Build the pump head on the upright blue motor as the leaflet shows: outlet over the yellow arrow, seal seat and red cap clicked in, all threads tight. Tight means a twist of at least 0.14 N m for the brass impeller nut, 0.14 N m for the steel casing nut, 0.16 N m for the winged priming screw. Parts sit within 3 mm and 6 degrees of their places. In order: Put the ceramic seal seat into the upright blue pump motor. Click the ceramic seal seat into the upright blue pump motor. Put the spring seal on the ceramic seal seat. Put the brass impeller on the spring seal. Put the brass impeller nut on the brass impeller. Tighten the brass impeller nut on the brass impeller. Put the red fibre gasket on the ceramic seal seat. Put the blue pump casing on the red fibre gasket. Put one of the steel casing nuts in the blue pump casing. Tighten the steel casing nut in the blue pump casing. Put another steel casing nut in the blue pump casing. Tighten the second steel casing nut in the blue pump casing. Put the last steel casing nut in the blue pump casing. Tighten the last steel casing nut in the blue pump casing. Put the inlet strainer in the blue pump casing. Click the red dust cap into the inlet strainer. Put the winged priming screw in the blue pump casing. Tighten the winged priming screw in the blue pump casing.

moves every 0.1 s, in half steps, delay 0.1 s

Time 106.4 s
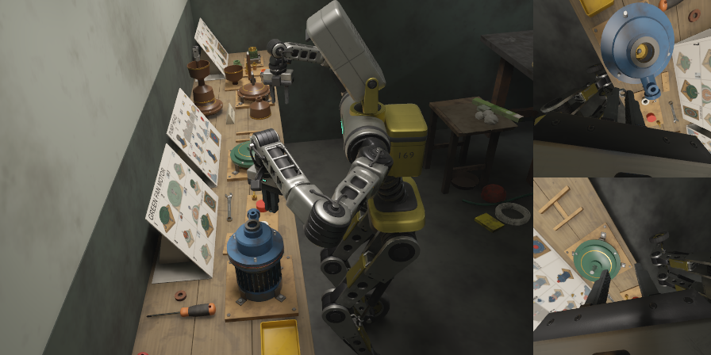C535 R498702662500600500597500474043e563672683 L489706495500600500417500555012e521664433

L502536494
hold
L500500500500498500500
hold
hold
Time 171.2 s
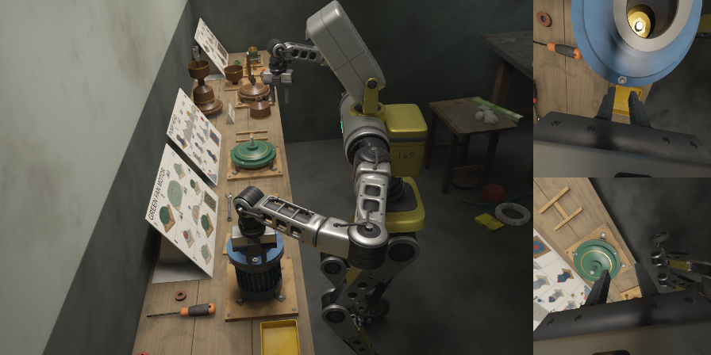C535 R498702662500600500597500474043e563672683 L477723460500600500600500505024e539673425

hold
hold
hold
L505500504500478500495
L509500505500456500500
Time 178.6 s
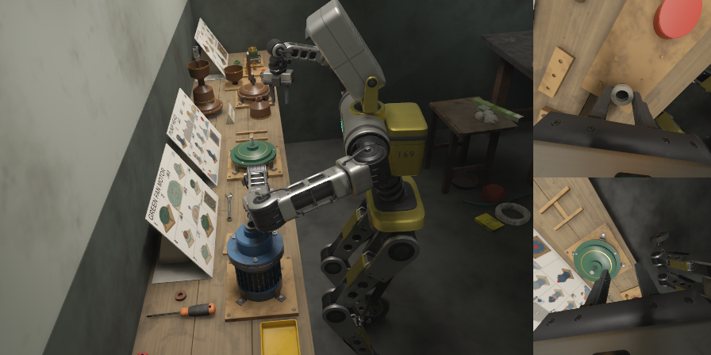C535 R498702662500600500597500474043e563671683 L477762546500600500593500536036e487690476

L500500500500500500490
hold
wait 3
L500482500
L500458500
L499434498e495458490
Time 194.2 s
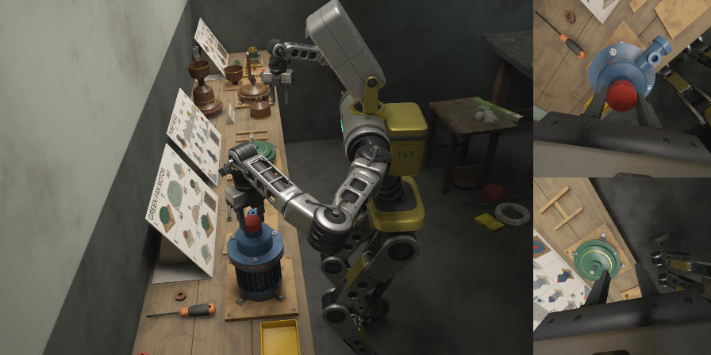C535 R498702662500600500597500474043e563671683 L475706484500600500583500555050e522668432

hold
hold
hold
L501478498
L501458504500500500460
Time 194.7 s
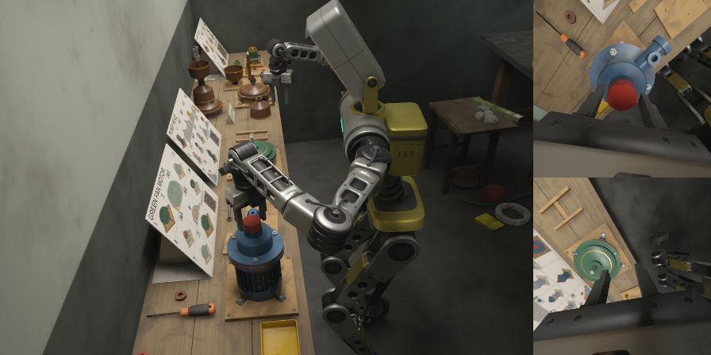C535 R498702662500600500597500474043e563671683 L475705484500600500583500555061e522667432

L498448529500506500460
L495454559500512500475
L493480594500516500500
L492512617500518500500
L492536625500520500500e422492573
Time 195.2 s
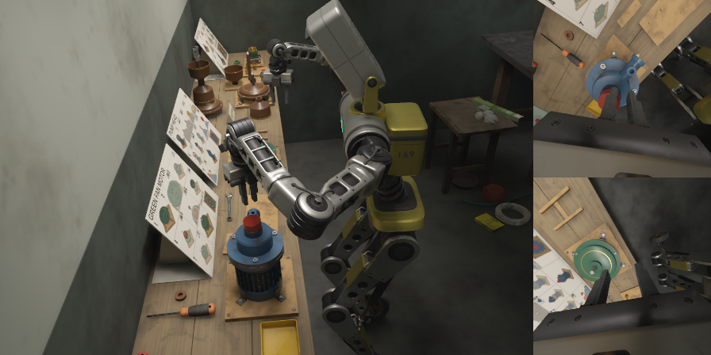C535 R498702662500600500597500474043e563671683 L474696499500600500588500547018e512663438

L492546625500520500500e426496580
L490552622500520500500e431504586
L491558620502520501500e435516593
L492562619502520501500e445518594
L492562619502520501500
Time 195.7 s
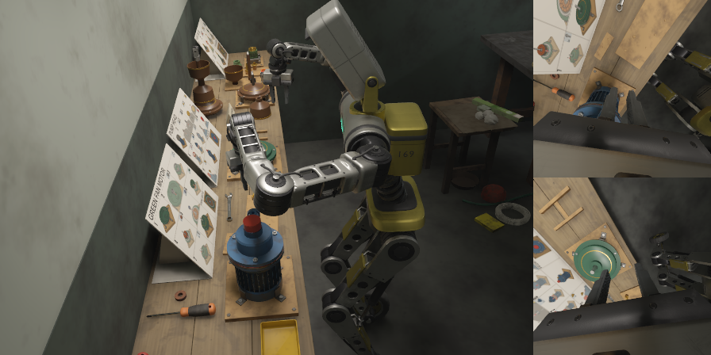C535 R498702662500600500597500474043e563671683 L472709532500600499595500530018e492663461

L490564616502520501500
L491566614502520501500
L491570612502520501500
L490572612502520501500
L490574612502520501500e497534608
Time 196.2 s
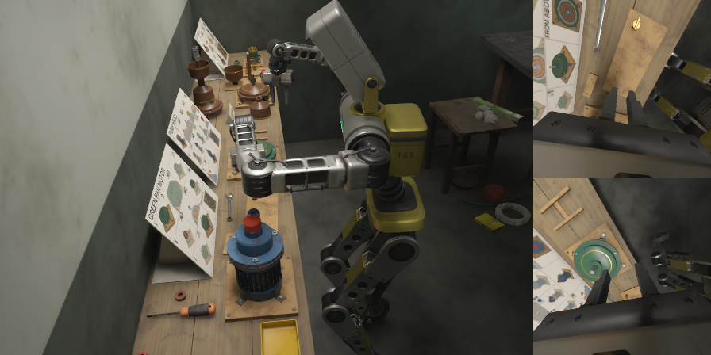C535 R498702662500600500597500474043e563672683 L470726563501600499599500512018e482671489

L491576608501520502500
L492574598501518502500
L491570585501516502500
L492562562501514502500
L494550542502510501500
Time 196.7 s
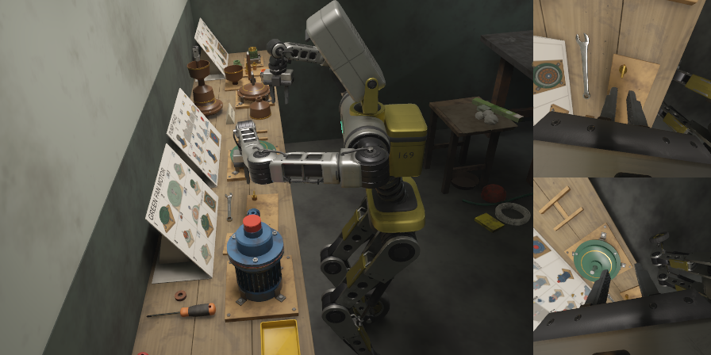C535 R498702662500600500597500474043e563672683 L468746589500600500600500496018e485681517

L494530519500506500500
L496512505
hold
hold
hold
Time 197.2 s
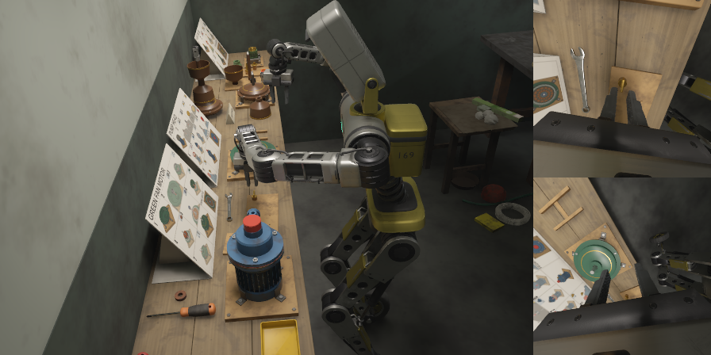C535 R498702662500600500597500474043e563672683 L468751592500600500600500492018e488685524

hold
L501516498500498500500
L501532498
L501540498500496500500
L501540498
L501536498e506510500
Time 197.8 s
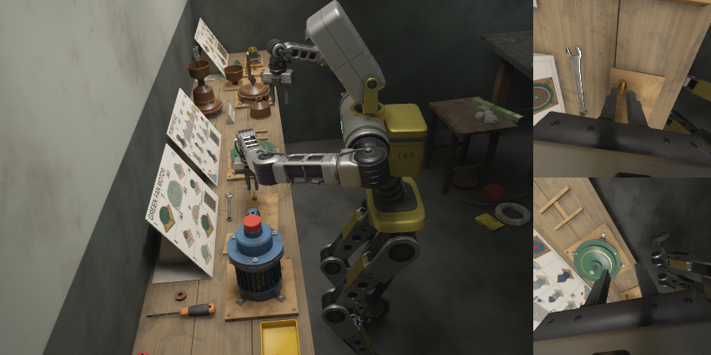C535 R498702662500600500597500474043e563672683 L468756592500600500600500493018e488688524

L501528498
L500518500
L500512500
hold
hold
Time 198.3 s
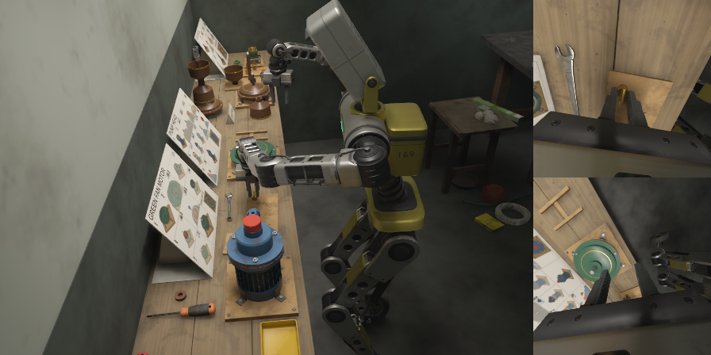C535 R498702662500600500597500474043e563671683 L468763592500600500600500494018e489691525

L500500500500500500482
hold
hold
hold
hold
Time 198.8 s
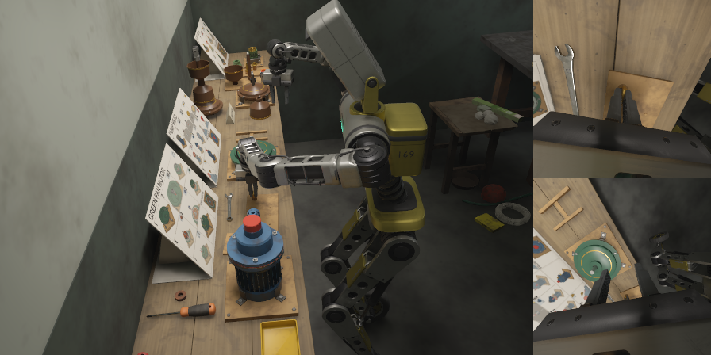C535 R498702662500600500597500474043e563671683 L468763592500600500600500494005e489691525

hold
L500480500
L501460498500496500500
L500444487500482500500
L503438470500466500500
L503430449500452500500
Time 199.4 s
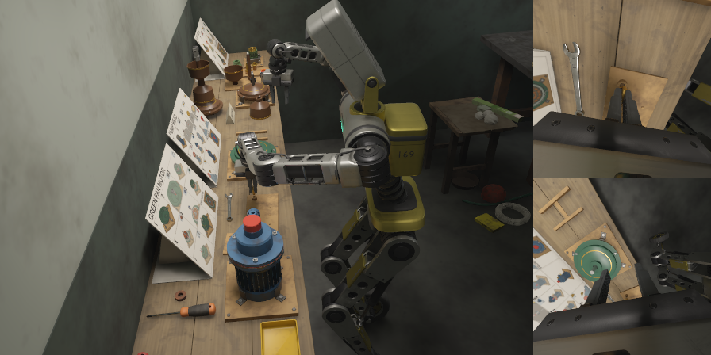C535 R498702662500600500597500474043e563671683 L468756591500600500600500499005e488688523

L505426428500444500500
R500500500 L506426416500438500500e479456408
L507426408501436498500e486458406
L506428404499434498500e494458402
L506432402499434498500
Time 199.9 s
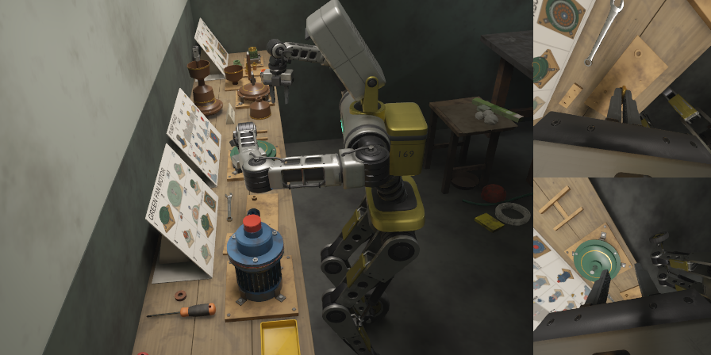C535 R498702662500600500597500474043e563671683 L469737572499600501587501549005e482677501

L509434400499434498500
L508434398499434498500
L508438398498434499500
L508440398498432499500
L508440396500432500500e542468408
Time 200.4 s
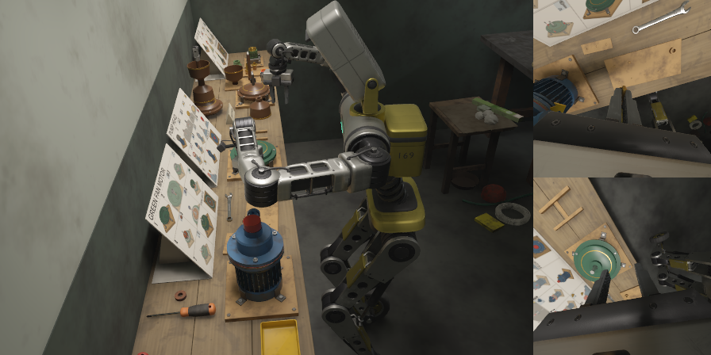C535 R498702662500600500597500474043e563672683 L471719545500600500544500590005e486669475

L507442393501434498500e547472412
L506448397501436498500e552480417
L506454402499440498500e553486426
L506462410498446499500e552490438
L505470422498454499500e550490446
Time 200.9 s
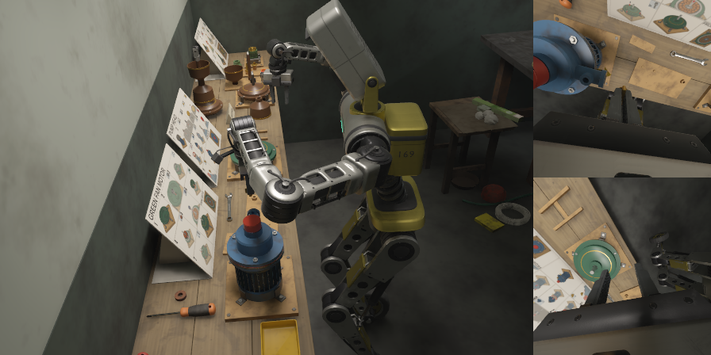C535 R498702662500600500597500474043e563671683 L473705518500600500486500599005e498663452

L506488437500462500500e542500458
L504500453500470500500
L502504473
L500502492499496498500
hold
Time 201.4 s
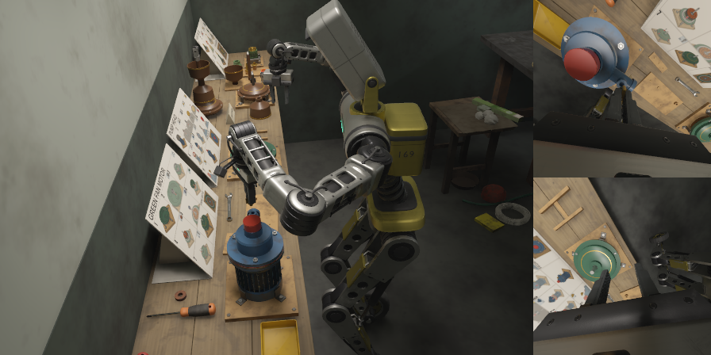C535 R498702662500600500597500474043e563671683 L474701503500600500456500590005e508663441

L499500502500500500500
hold
hold
hold
L500516500
L502532501
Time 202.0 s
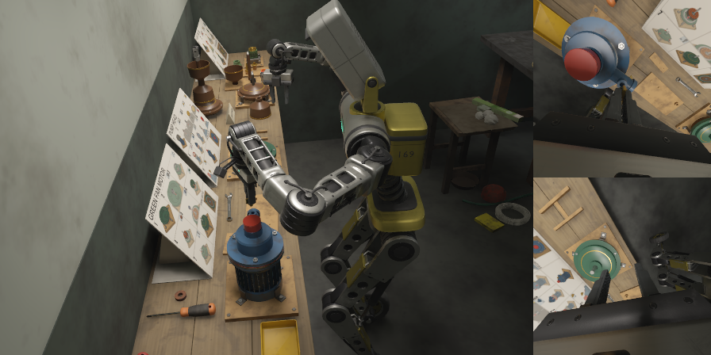C535 R498702662500600500597500474043e563671683 L474702503500600500456500590005e508663442

L502532501
L500520500
L500512500
L500508500
L500508500
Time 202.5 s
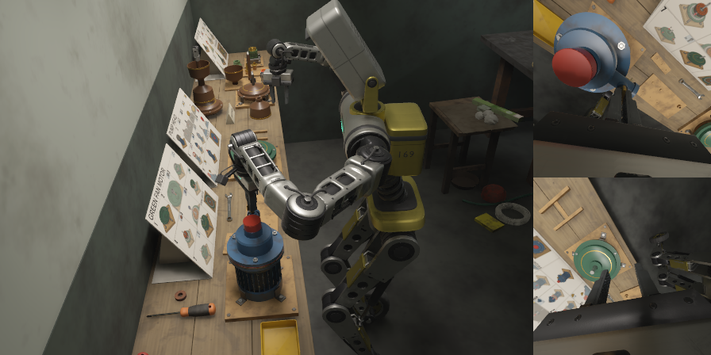C535 R498702662500600500597500474043e563671683 L474708503500600500456500590005e508665441

L500506500
L500506500
L498508499
hold
hold
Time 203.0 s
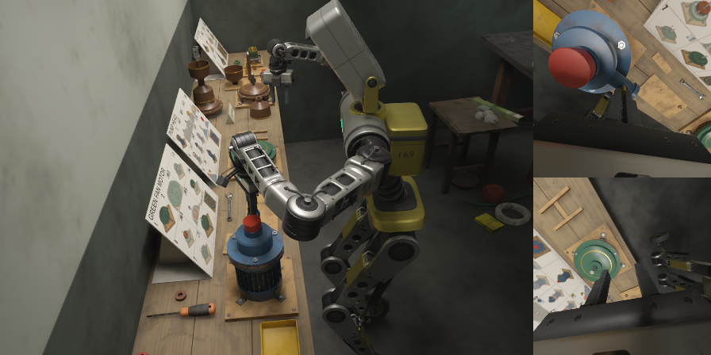C535 R498702662500600500597500474043e563671683 L475709503500600500456500590005e508666441

hold
L498502499499522502500
L499502498499548502500
L499502498500572500500
L498502499500588500500e500500500
L498502499500598500500
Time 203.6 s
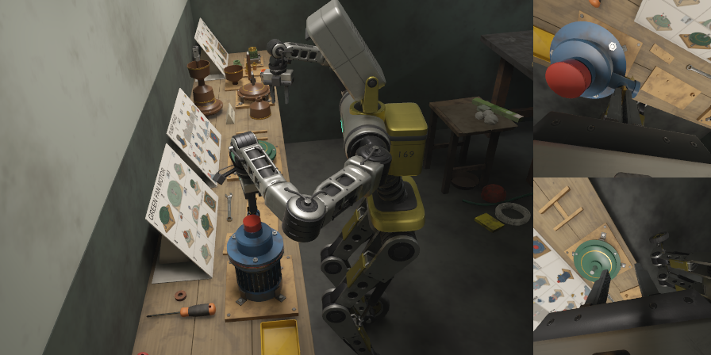C535 R498702662500600500597500474043e563671683 L475709503500600500485500599005e508667441

L498502499500602500500
L498502499499604502500
L498502499500604500500
L498502499500590500500e500500500
L498500501500572500500
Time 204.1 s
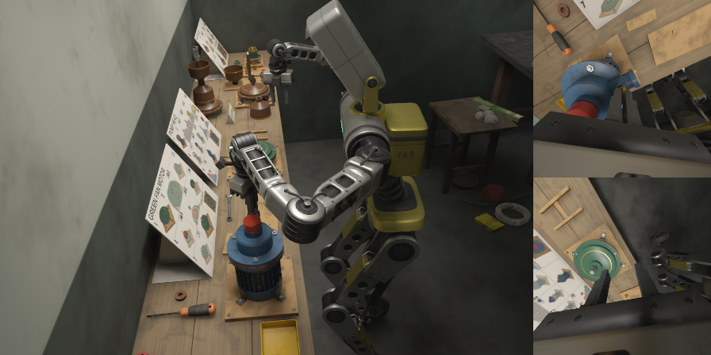C535 R498702662500600500597500474043e563671683 L475709503500600500569500572005e508668441

L498500501500542500500
L498502501500516500513
hold
hold
L500500500
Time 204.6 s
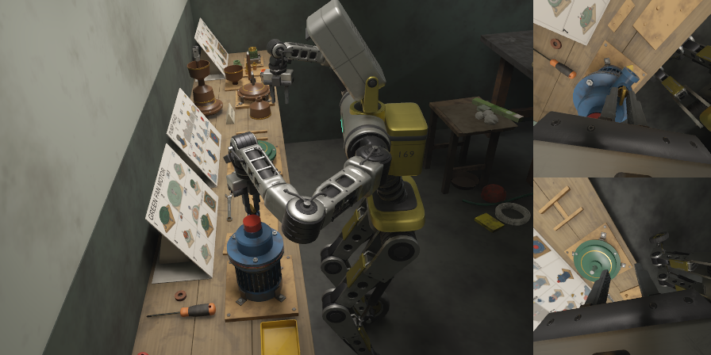C535 R498702662500600500597500474043e563671683 L474709503500600500590500544018e508668441

hold
hold
L514500475
L524500453
L516500459
L497500480502500501482
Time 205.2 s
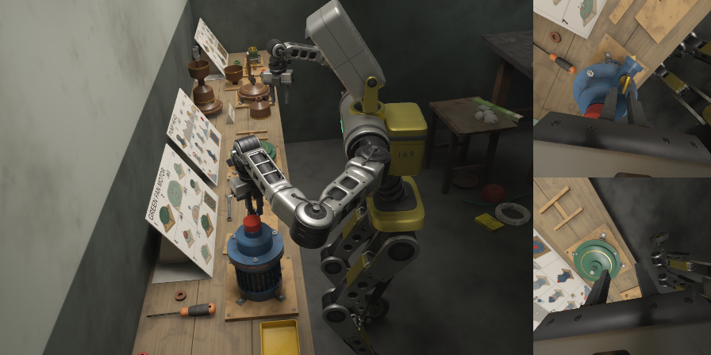C535 R498702662500600500597500474043e563671683 L477709497500600500590500545018e513668437

L477500493500500500500
L469500499
L473500513
L480500525
L481500536
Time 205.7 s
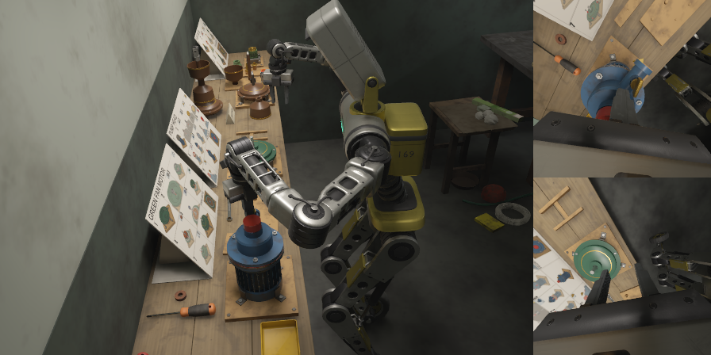C535 R498702662500600500597500474043e563671683 L472709497500600500590500545000e512669438

L482500540
L493500538
L505500531
L524500526
L535500521e499492502
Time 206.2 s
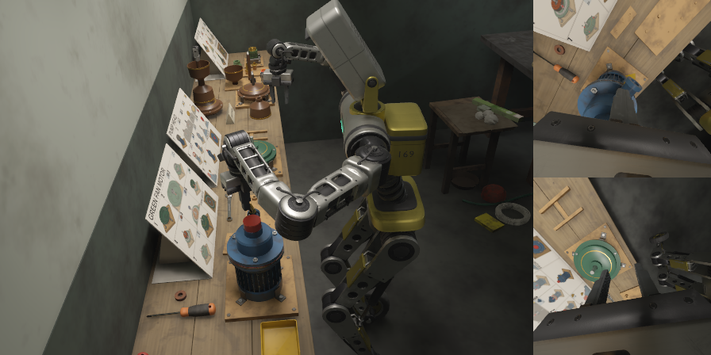C535 R498702662500600500597500474043e563671683 L470709506500600499589500545000e504668444

L538500511
L533500495
L528500475
L524500463
L511500462
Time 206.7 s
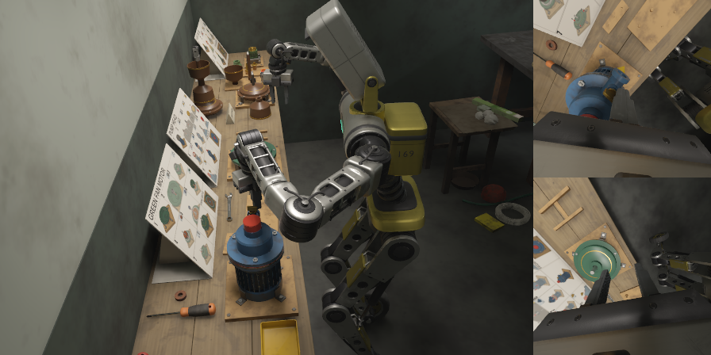C535 R498702662500600500597500474043e563671683 L478709505500600500590500544000e507667442

L493500467
L475500472
L465500477
L462500489
L467500507
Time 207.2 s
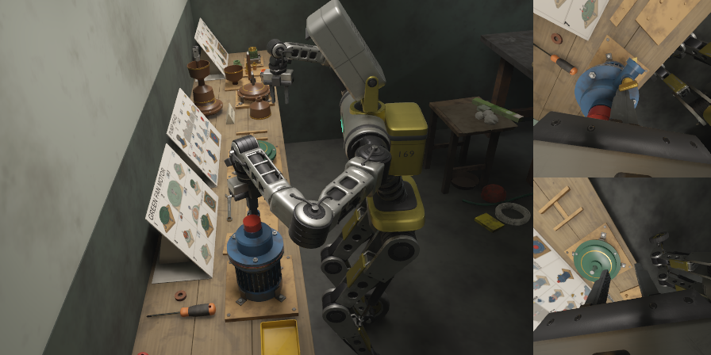C535 R498702662500600500597500474043e563671683 L474709498500600500589500545000e512669438

L472500525
L479500535
L489500538
L504500535
L523500528
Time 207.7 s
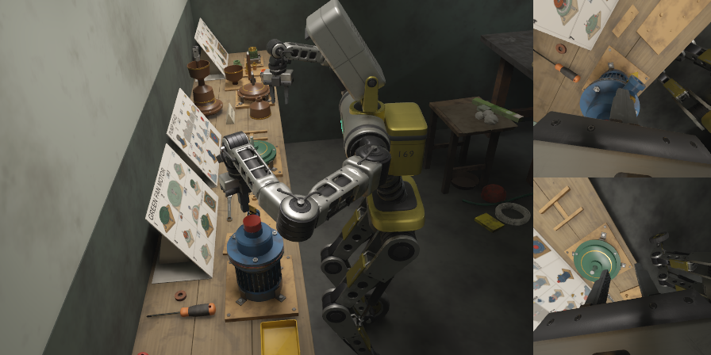C535 R498702662500600500597500474043e563671683 L469709505500600499589500545000e505668443

L537500522e503492497
L540500512
L532498497
L519498493
hold
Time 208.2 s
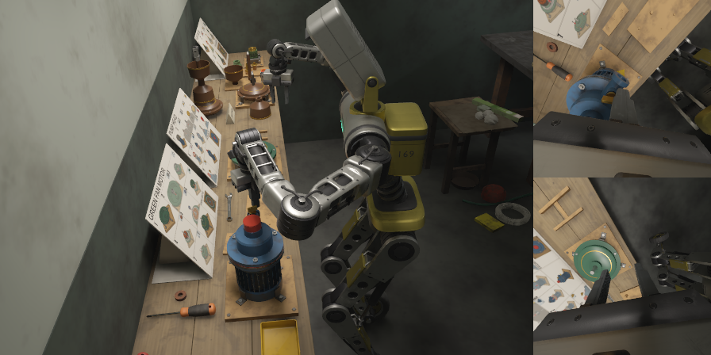C535 R498702662500600500597500474043e563671683 L477709508500600500590500544000e505667443

hold
hold
L510500482
L517500465
L510500459
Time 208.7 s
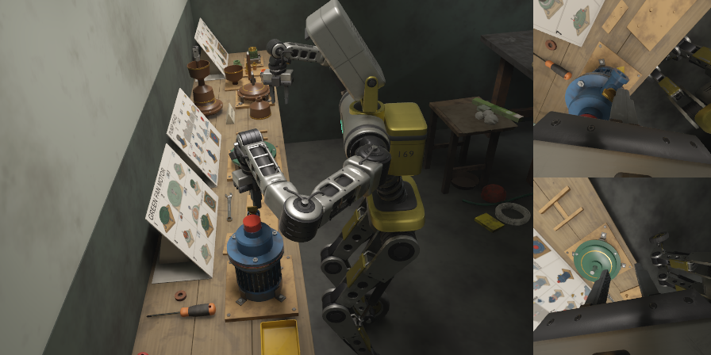C535 R498702663500600500597500474043e563671683 L478709506500600500590500545000e507667442

L496500465
L477500472
L463500476
L462502489
L467502507
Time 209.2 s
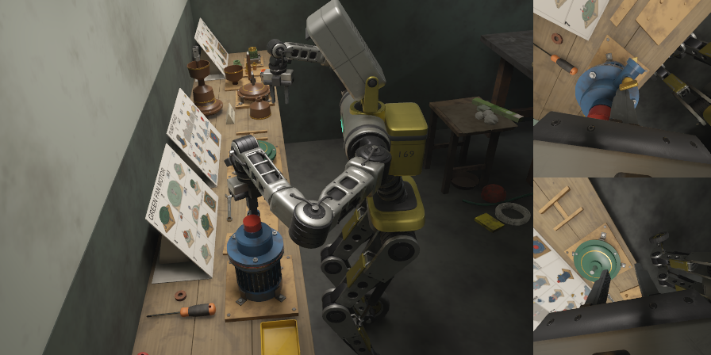C535 R498702662500600500597500474043e563671683 L474709498500600500589500545000e512668438

L472500525
L478500537
L490500539
L505500533
L523498528
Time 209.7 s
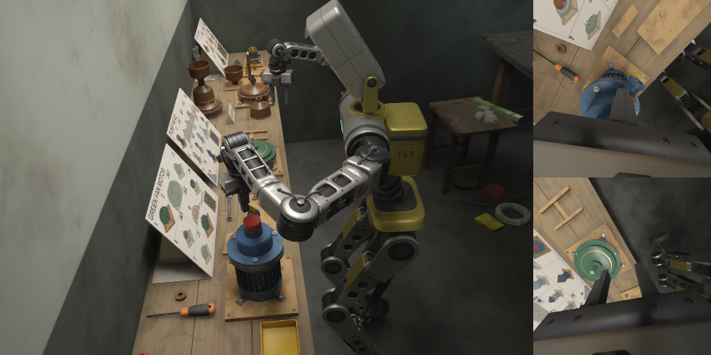C535 R498702662500600500597500474043e563671683 L469709505500600499589500545000e505668443

L535498523
L538498511e509492492
L533500493
L528502475
L523500465
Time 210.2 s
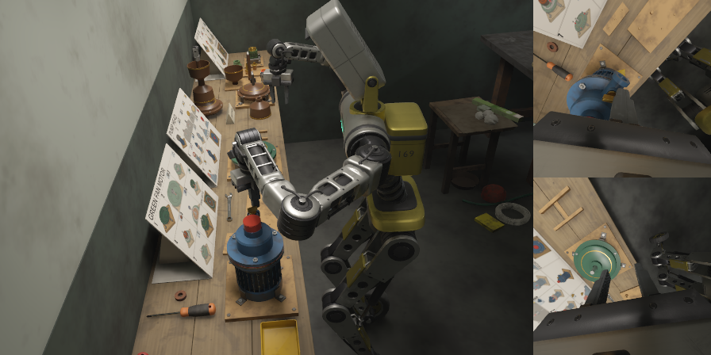C535 R498702662500600500597500474043e563671683 L477709507499600500590501544000e506667443

L511500462
L500498466
L500490479500506500500
L505478491500512500500
L495470503500518500500
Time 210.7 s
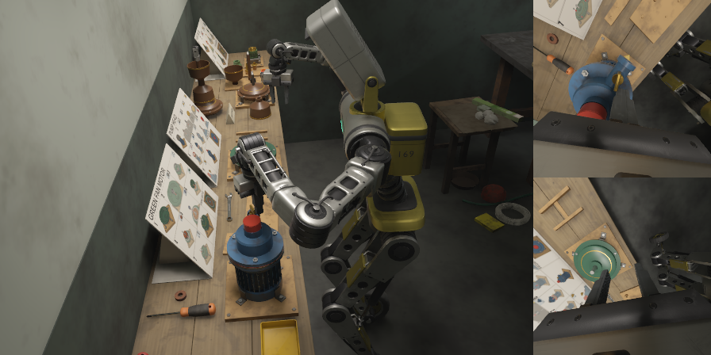C535 R498702662500600500597500474043e563671683 L479708500500600500591500542000e512668437

L482468511500520500522
L472476517500518500500
L473486519498516499500
L484496512
L494500505
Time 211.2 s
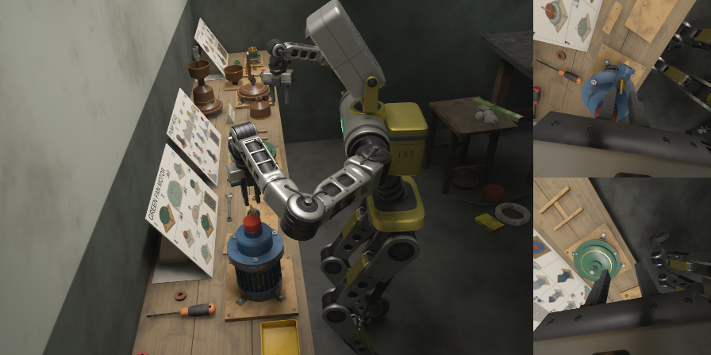C535 R498702662500600500597500474043e563671683 L474702503500600500596500527022e508666441

hold
hold
hold
L500514500502486501500
L500528500502474501500
L500534500500480500500
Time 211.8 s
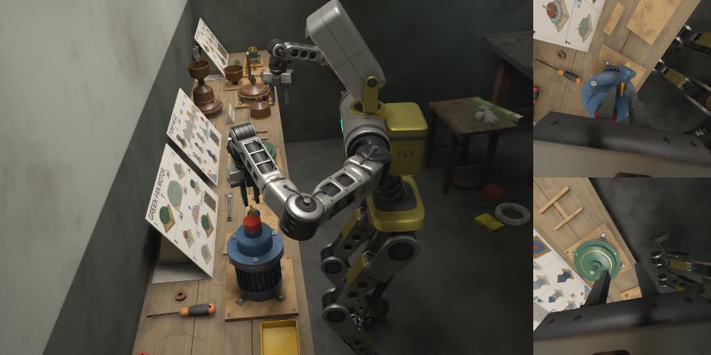C535 R498702662500600500597500474043e563671683 L474704503500600500594500533022e507666442

L500530500
L501522498
L501514498
hold
hold
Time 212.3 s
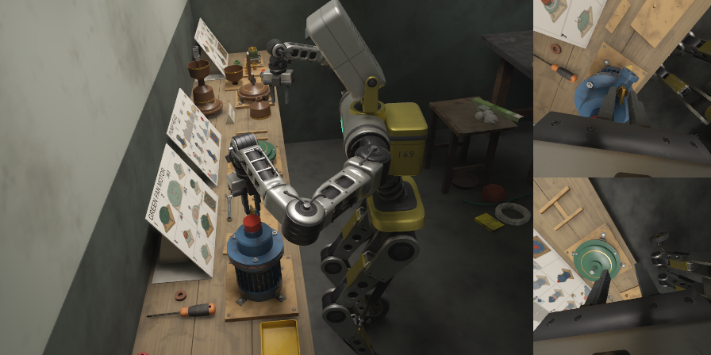C535 R498702662500600500597500474043e563671683 L474710503500600500592500539022e508669441

L500500500500500500478
hold
hold
hold
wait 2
L500500500500526500500
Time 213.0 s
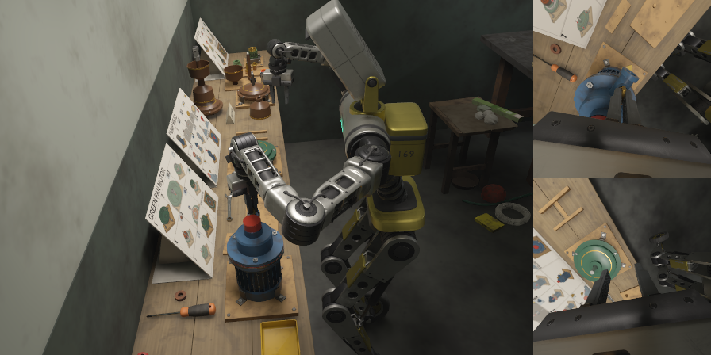C535 R498702662500600500597500474043e563671683 L474710503500600500592500539005e508669441

L500500500500552500500e499496502
L500500500500562500500
L500500500500562500500
L500500500500562500500
L500500500500562500500
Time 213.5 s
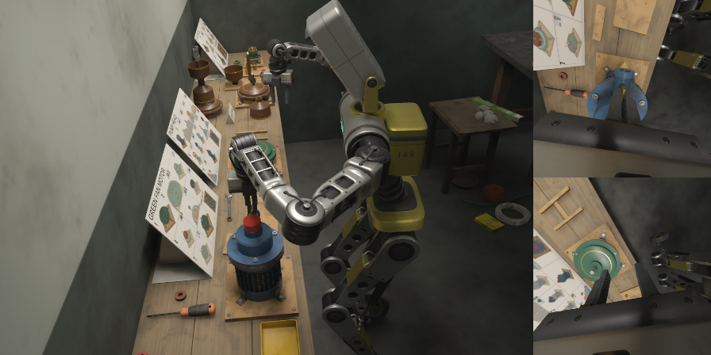C535 R498702662500600500597500474043e563671683 L474710503500600500600500492005e508669441

L500500500500562500500
L500500500500564500500
L500500500500564500500e499494502
L500500500500562500500
L500500500499562502500
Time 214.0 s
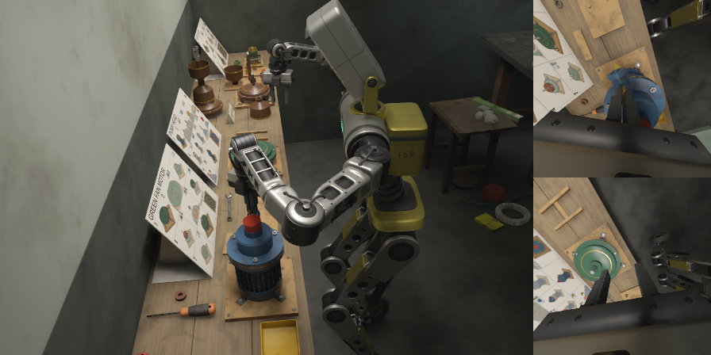C535 R498702662500600500597500474043e563671683 L474710503500600500579500439005e508669441

L500500500500564500500
L500500500500564500500
L500500500500562500500
L500500500500488500500
hold
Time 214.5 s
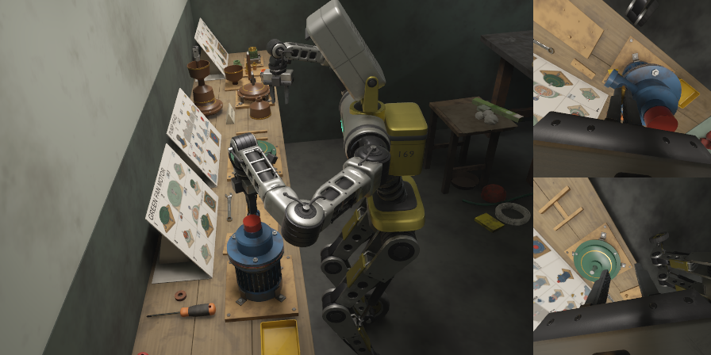C535 R498702662500600500597500474043e563671683 L474710503500600500540500408006e508670441

hold
hold
hold
L500500500500514500500
L500500500500530500500
L500500500500526500500
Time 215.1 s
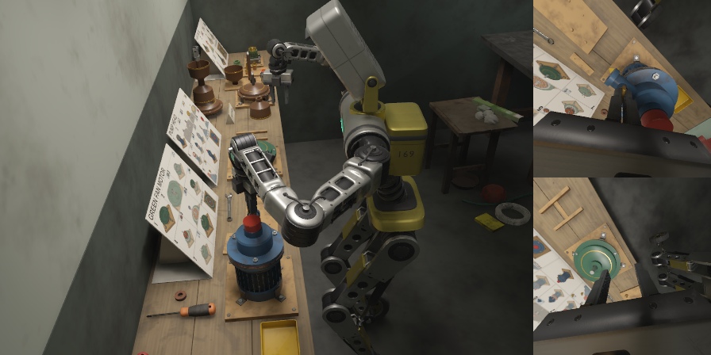C535 R498702662500600500597500474043e563671683 L474710503500600500547500412005e508670441

hold
hold
L500500500500518500500
L500500500500530500500
L500500500500524500500
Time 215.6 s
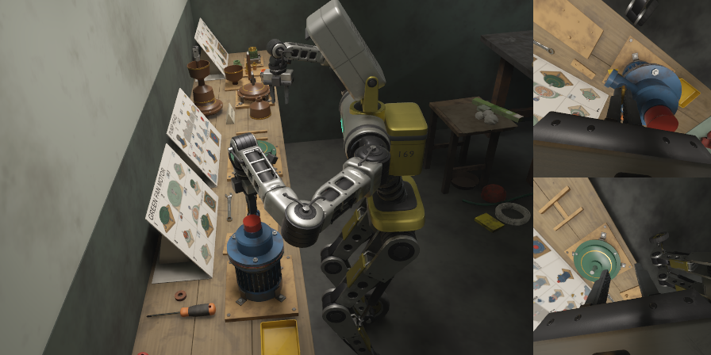C535 R498702662500600500597500474043e563671683 L474710503500600500536500407006e507671441

hold
hold
L502500501500506500511
hold
L500498500
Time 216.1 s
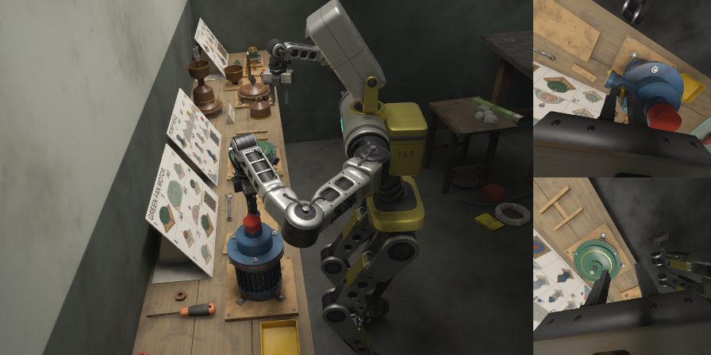C535 R498702662500600500597500474043e563671683 L474710503500600500530500405018e507671441

hold
hold
hold
L500476500
L500450500500500500540e496474505
L498430493500500500540e498462506
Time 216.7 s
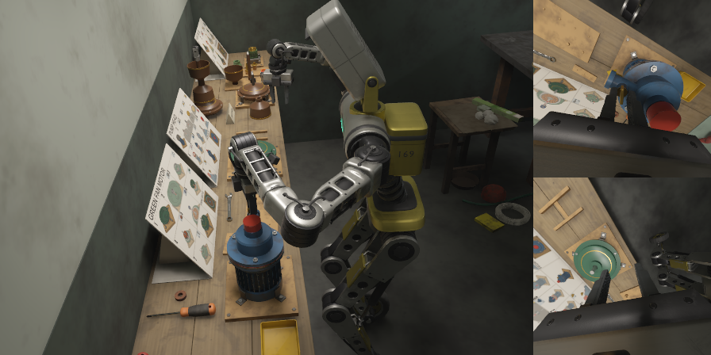C535 R498702662500600500597500474043e563671683 L474708503500600500529500404018e507670441

L494420484500500500540e509450498
L489414461500500500522e523438492
L484412441e534432489
L481426430e538448486
L479446429e536466486
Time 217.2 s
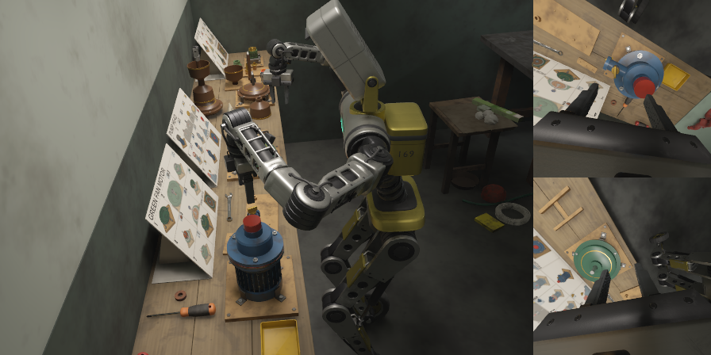C535 R498702662500600500597500474043e563671683 L472687496500600500529500404081e511656440

L483466437e526480489
L488476450e517488493
L492488472e509494497
hold
hold
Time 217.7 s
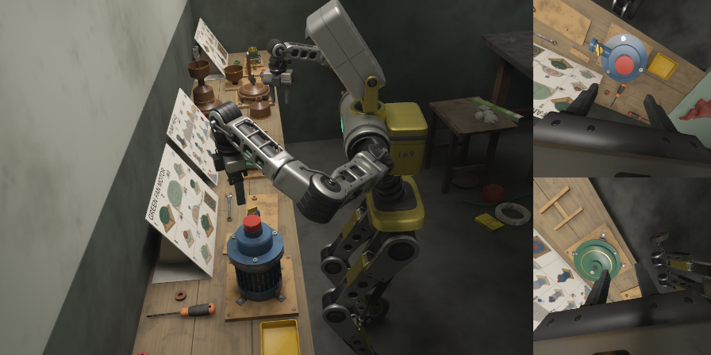C535 R498702662500600500597500474043e563671683 L468677481500600500529500404081e518651437

hold
hold
hold
L500500500
hold
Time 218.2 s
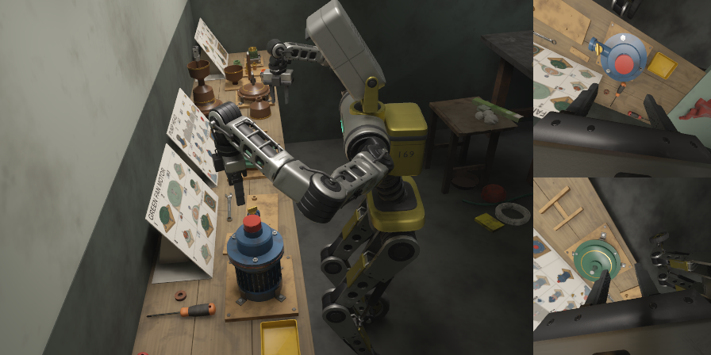C535 R498702662500600500597500474043e563671683 L468677481500600500529500404081e518651438

hold
hold
hold
hold
hold
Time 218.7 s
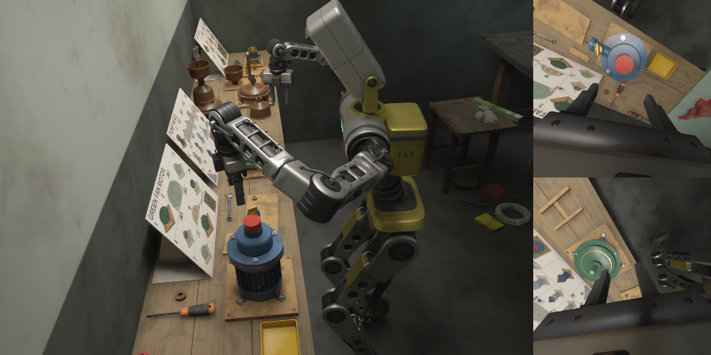C535 R498702662500600500597500474043e563671683 L468677481500600500529500404081e518651438

done
